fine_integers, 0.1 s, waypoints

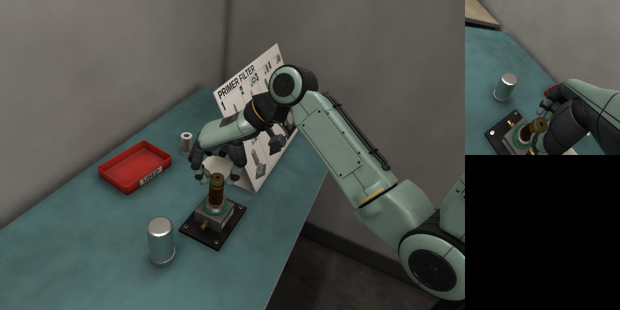R 449 -171 150, -1 1 -100, 100 6 -1, 36, tips 20 28 148, 31 84 150, 9 83 150, -13 49 77. Camera 326 337 636, 14 -77 -63, -96 -25 9
44895,-17133,14958,-21413,-22833,24,3627,1999,2813,14842,3054,8394,15016,851,8305,14990,-1324,4865,7668

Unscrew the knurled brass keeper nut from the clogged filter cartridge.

44914,-17174,14966,-26430,-16949,21,3562,2005,2772,14800,3043,8338,15017,848,8245,14929,-1325,4895,7824
